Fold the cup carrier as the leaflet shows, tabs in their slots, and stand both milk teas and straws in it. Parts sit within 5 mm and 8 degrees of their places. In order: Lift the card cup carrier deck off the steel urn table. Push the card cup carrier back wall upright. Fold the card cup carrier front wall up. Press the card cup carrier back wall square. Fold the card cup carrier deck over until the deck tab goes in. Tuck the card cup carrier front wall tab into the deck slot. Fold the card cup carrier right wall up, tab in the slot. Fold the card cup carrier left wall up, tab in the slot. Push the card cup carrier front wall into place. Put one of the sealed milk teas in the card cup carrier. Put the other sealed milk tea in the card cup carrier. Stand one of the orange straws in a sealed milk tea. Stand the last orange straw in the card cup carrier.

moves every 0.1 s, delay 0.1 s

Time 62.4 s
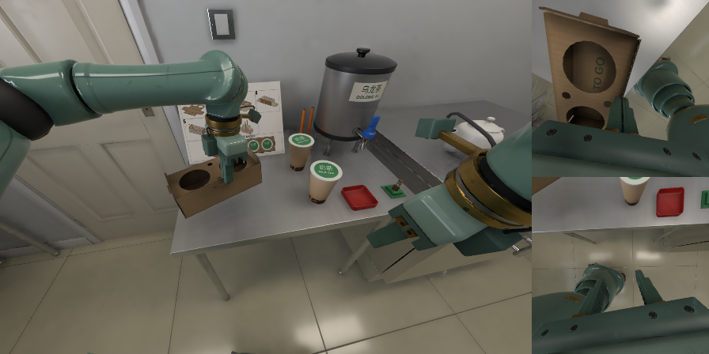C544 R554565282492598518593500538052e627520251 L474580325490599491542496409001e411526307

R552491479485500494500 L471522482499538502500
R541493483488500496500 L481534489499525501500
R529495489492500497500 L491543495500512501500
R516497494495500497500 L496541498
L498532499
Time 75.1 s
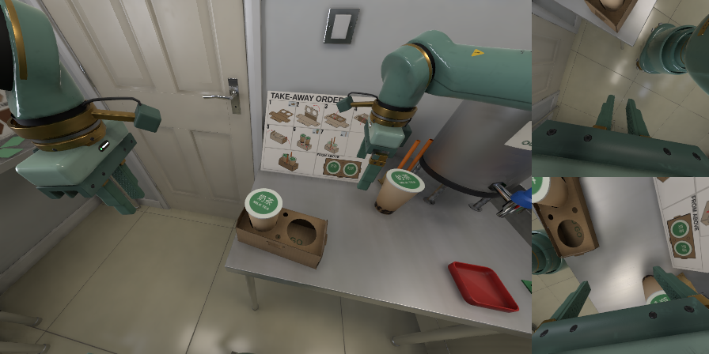C544 R564573332499600500534500594110e609518274 L445562295500600500505500400022e376524278

R569500513
R562500512
R554501511
R540507508
R526513505
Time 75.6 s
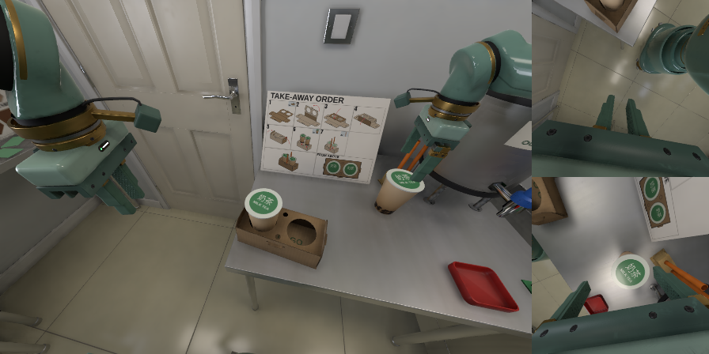C544 R594575338499600500534500594110e615520268 L445562295500600500505500400022e376524278

R513517503
R505516501
R501510500
hold
hold
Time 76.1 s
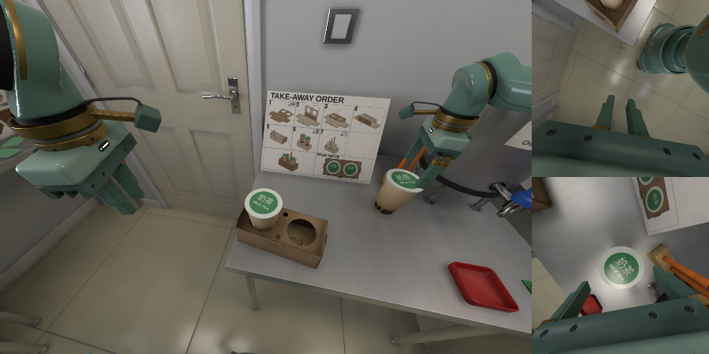C544 R598581339500600500534500594110e616524268 L445562295500600500505500400022e376524278

hold
hold
hold
R499499500
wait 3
R500510500
R499521501
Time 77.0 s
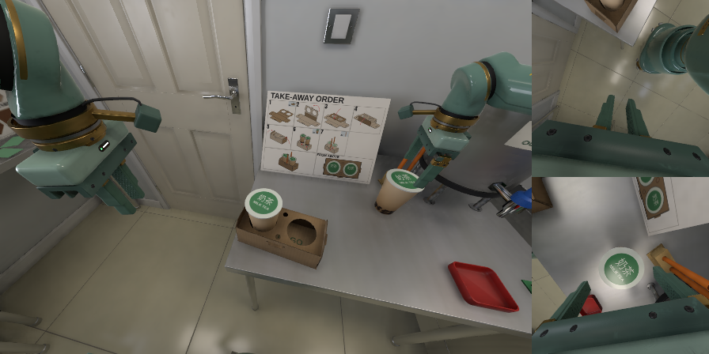C544 R597581339500600500534500594110e616524269 L445562295500600500505500400022e376524278

R500527501
R500527501
R500522500
R500515499
R500507499
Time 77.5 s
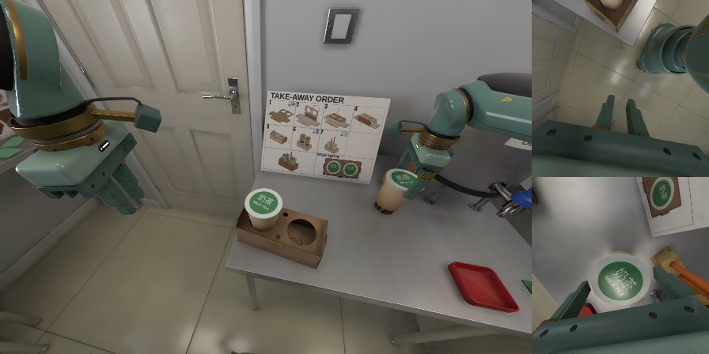C544 R597594340500600500534500594110e617530270 L445562295500600500505500400022e376524278

hold
hold
R500500500500500500475
hold
hold
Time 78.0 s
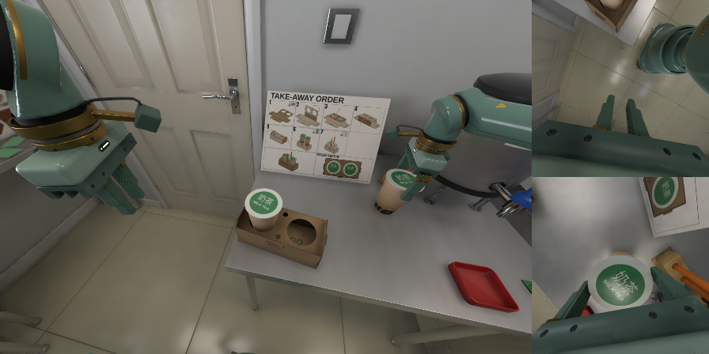C544 R597595340500600500534500594093e617531270 L445562295500600500505500400022e376524278

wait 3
R500487500
R499474500
R497456499
R494446497
R485448494
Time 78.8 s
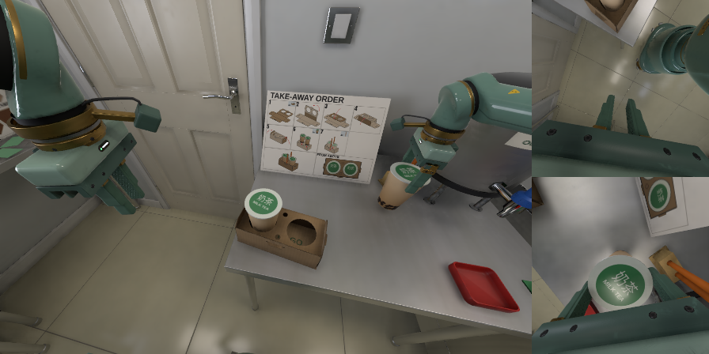C544 R597583339500600500534500594093e616523269 L445562295500600500505500400022e376524278

R475457490
R461471484
R449481479
R441491476
R437495474
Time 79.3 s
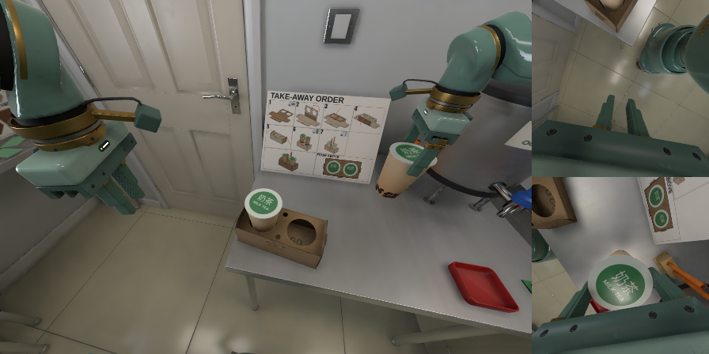C544 R579568332501600500534500594093e613516268 L445562295500600500505500400022e376524278

R435497473
R434498472
R433498472
R434498473
R439498475
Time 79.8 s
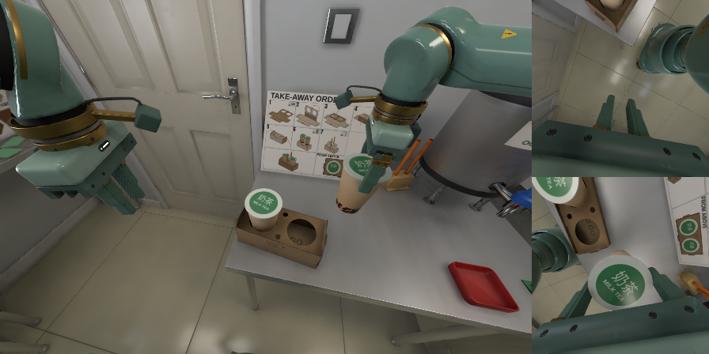C544 R545567318500600500534500594093e603514277 L445562295500600500505500400022e376524278

R446499477
R458504482
R470510487
R483514493
R493515496
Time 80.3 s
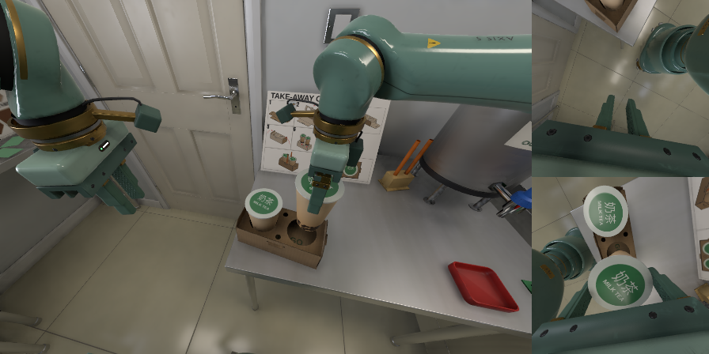C544 R523571308500600500534500594093e592516284 L445562295500600500505500400022e377524278

R498509498500500500500
R500502499
hold
hold
R500509500
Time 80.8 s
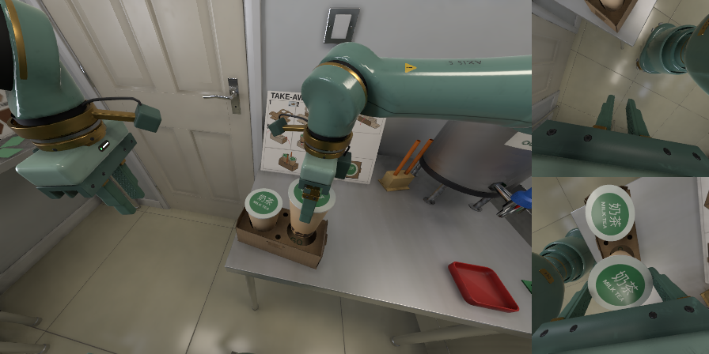C544 R522574308500600500534500594093e592518285 L445562295500600500505500400022e376524278

R501521501
R501531501
R501533501
R500528499
R500521498
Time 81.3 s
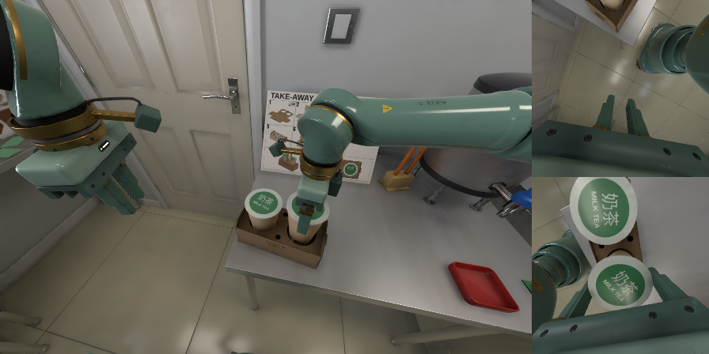C544 R522589309500600500534500594093e592526287 L445562295500600500505500400022e376524278

R500515499
R501512499500500499517
R500506499
R500502499
hold
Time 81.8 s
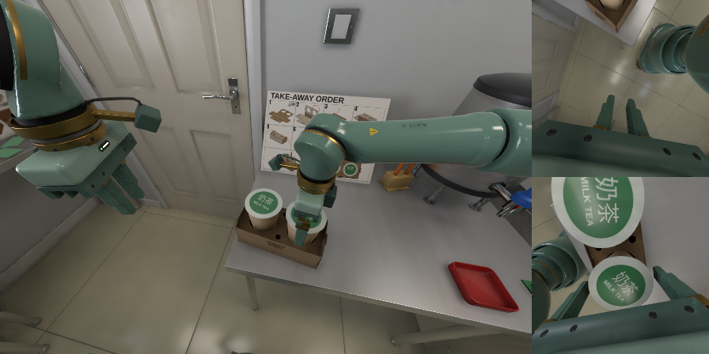C544 R522595309500600500534500594110e591529288 L445562295500600500505500400022e376524278

hold
hold
R500482499
R500464500
R502449499500501501500
R507446498
